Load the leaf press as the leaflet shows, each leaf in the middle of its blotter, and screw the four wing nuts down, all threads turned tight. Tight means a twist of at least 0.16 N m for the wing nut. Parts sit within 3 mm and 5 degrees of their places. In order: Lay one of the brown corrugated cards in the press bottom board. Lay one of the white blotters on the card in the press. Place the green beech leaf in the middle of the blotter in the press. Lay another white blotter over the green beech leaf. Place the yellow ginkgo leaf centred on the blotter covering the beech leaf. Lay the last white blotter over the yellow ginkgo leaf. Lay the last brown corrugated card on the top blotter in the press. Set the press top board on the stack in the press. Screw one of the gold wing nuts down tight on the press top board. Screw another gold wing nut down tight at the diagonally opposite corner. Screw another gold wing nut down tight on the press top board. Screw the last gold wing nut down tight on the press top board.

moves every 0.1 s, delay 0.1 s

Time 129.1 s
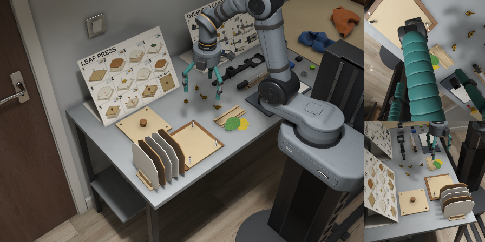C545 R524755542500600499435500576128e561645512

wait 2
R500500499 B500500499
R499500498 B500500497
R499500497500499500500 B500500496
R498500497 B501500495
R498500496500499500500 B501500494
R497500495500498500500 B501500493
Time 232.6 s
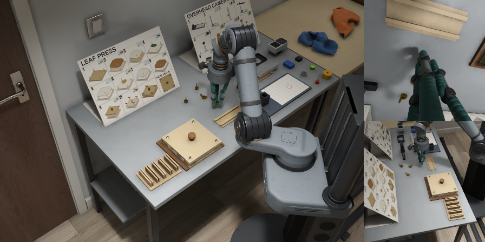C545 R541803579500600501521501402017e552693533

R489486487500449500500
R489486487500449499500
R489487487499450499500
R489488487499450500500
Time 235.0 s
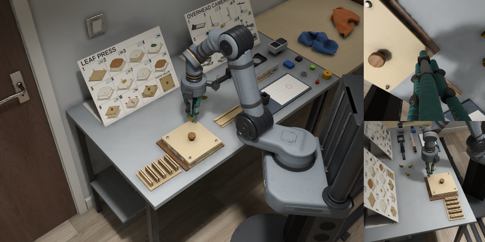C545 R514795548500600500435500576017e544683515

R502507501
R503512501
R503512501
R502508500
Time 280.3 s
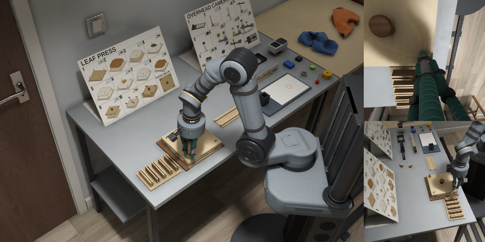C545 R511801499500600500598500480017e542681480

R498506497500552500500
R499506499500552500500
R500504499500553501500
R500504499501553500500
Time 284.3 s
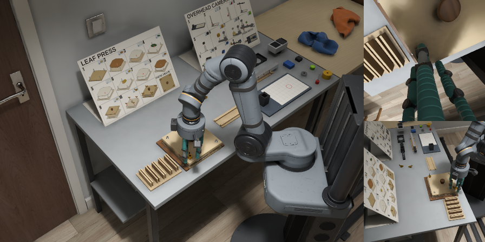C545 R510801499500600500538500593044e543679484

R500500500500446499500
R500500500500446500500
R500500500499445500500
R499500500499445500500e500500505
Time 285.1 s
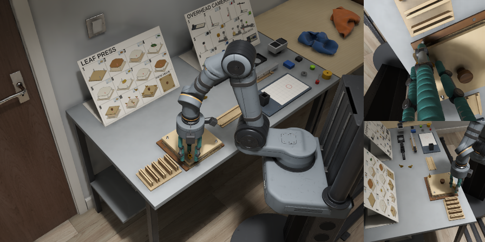C545 R510801499500600501409500541044e544679488

R500500500500449499465
R500500499500462499500
R500500500500479500500
R500500500499491500500
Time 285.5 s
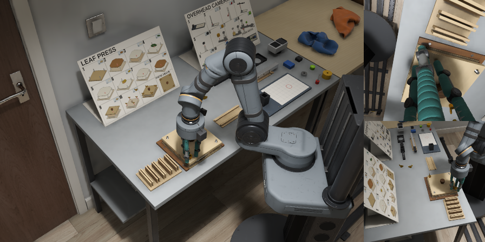C545 R510801499500600500402501479033e544679491

hold
R499500500
hold
R498500499500505501500
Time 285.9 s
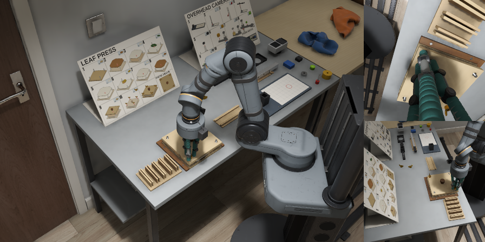C545 R510801499501600500404501474018e544679492

R498500499500524501500
R498500499500544501500
R498500499500555501500
R498500499500557501500
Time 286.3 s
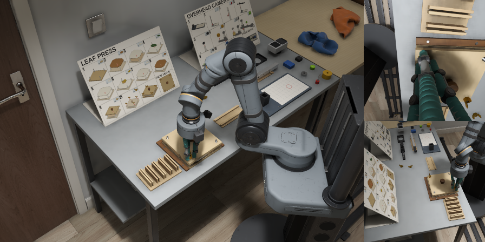C545 R511801499500600500404501526017e544679490

R498500499500558501500
R498500499500557501500
R497500500500557501500
R497500500500557501500
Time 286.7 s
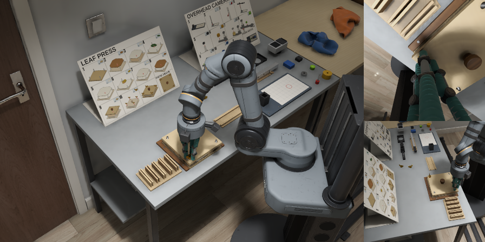C545 R511801499501600500446501584017e544679488

R497500500501558501500
R497500500501558501500
R497500500500557501500
R497500500500557501500
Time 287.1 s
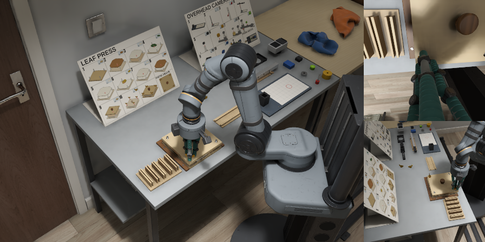C545 R511801499501600499536500593017e543680484

R497500500501558501500
R498500500501558501500
R498500501501557501500
R498500501501557501500
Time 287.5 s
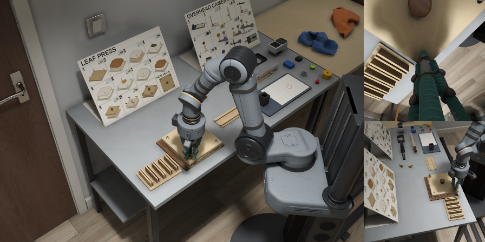C545 R511801499500600499589500545017e542680482

R498500501501558501500
R499500500501558500500
R499500501501557500500
R499500501501556500500
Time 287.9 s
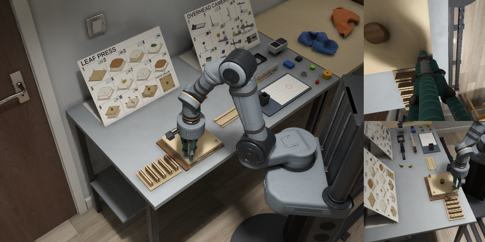C545 R510801499500600500593500464017e542681480

R499500501501556500500
R500500500501556500500
R500500500501556500500
R500500500500554500527
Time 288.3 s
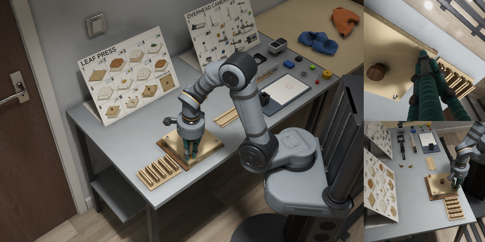C545 R510801499500600500536500407017e542682478

R500500500500539500500
R500500500500522500500
R500500500500509500500
hold
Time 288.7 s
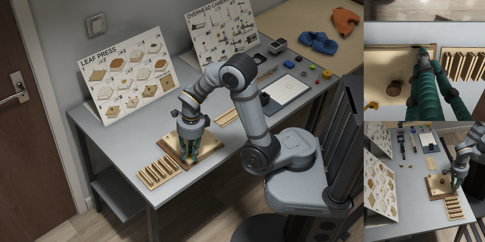C545 R510801499500600500486500401037e542682477

hold
hold
hold
hold
R500500500500478500500
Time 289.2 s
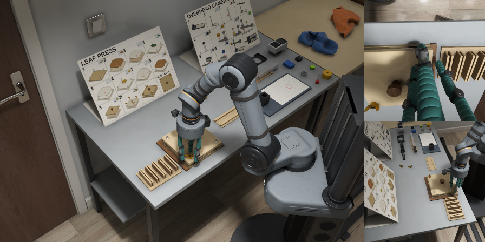C545 R510801499500600500487500401044e542682477

R500500500500455500500
R500500500500446500500
R500500500500445500500
R500500500500445500500
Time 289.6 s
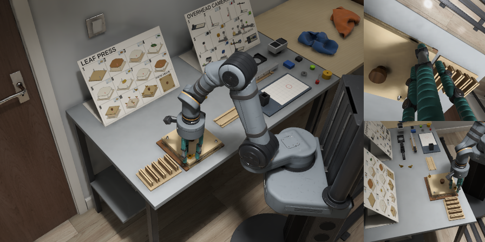C545 R510801499500600500547500412044e542682478

R500500500500445500500
R500500501500446500500
R501500500500446500500
R500500500500445500500
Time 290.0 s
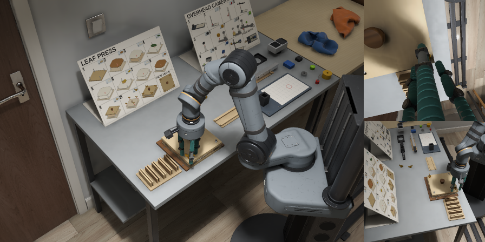C545 R510801499500600500596500474044e542681479

R500500500500445500500
R500500500500446499500
R500500500500446499500
R500500500500445500500
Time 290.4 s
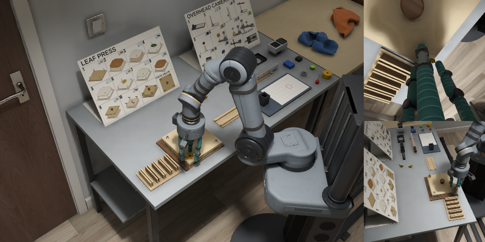C545 R510801499500600500585500552044e542680481

R500500501500445500500
R500500500500445500500
R500500500499446499500
R500501500499446499500
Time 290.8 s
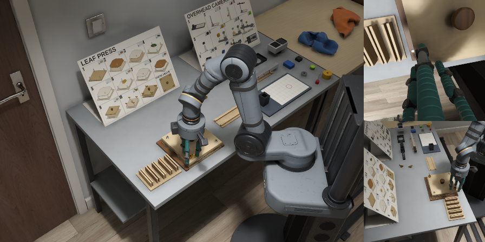C545 R510801499500600500510500599044e543679485

R500501500500445500500
R500500500500445500500
R500499500500446500500
R500500500500446499500
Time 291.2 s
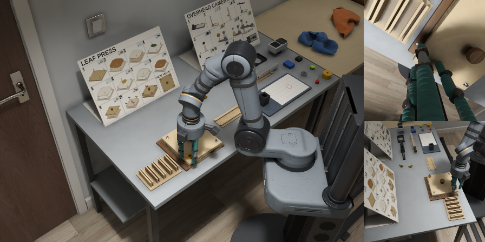C545 R510801499500600500435500576044e544679488

R500500500500446499500e499500505
R500500500500445500500
R500500500500445500500
R500500501500445500500
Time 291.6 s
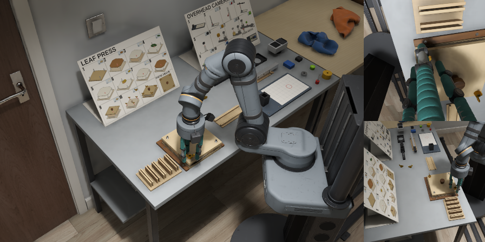C545 R510801499500600500401500515044e544679490

R499500501500448500465
R500500500500463500500
R500500500500479499500
R500500500500491499500
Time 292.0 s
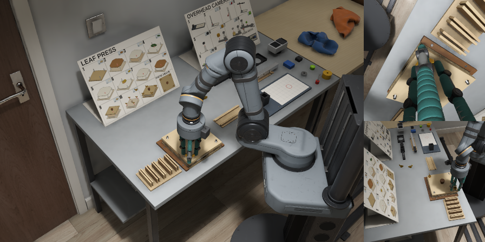C545 R510801499500600501412500452037e545679493

hold
hold
hold
hold
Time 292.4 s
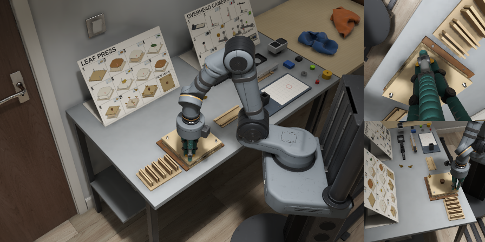C545 R510801499501600500414501448018e544679493

hold
R500500500500522501500
R500500500500545501500
R500500500500554500500
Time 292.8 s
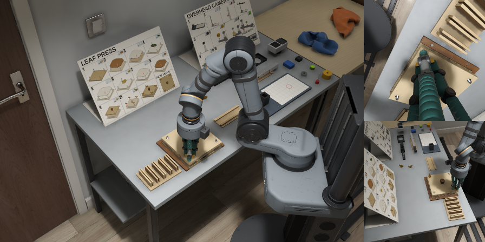C545 R510801499500600500405500468017e544679493

R500500500500554500500
R500500500500554501500
R500500499500554501500
R500500499500554500500
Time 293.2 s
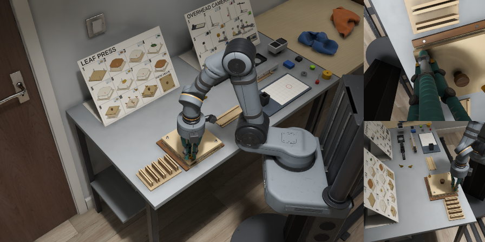C545 R511801499500600500416500555017e544679490

R500500499500554500500
R500500499500554500500
R499500499500554500500
R499500499500554500500
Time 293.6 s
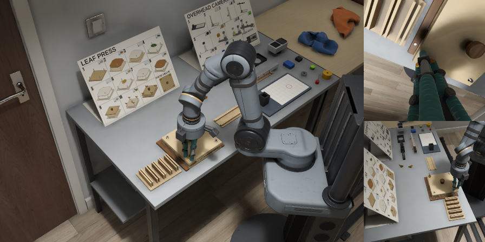C545 R511801499500600500472500596017e543679487

R499500499500554500500
R499500499500554501500
R499500499500554501500
R499500499500554500500
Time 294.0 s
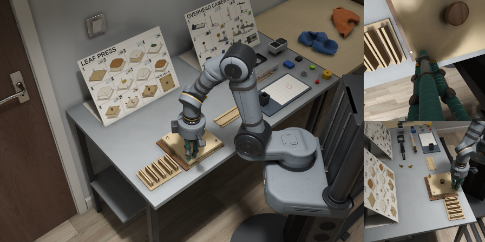C545 R511801499500600500550500587017e543679484

R499500500500555500500
R499500500500555501500
R499500500500554501500
R499500500500554501500
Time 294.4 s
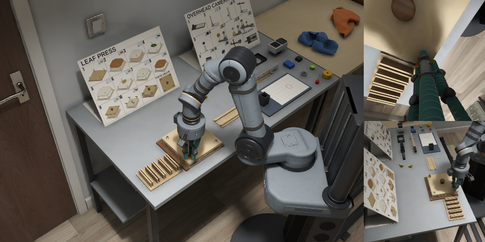C545 R511801499500600500597500524017e542680482

R499500500500554501500
R499500500500554501500
R499500501501554501500
R499500501501554501500
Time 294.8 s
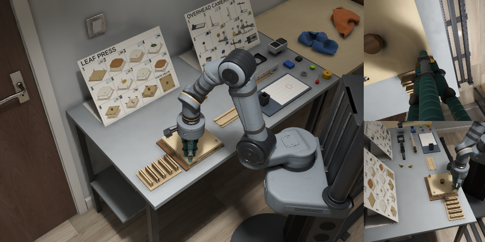C545 R510801499500600500585499447017e542681480

R500500501501555501500
R500500501501554501500
R500500501501551501527
R500500501501537500500
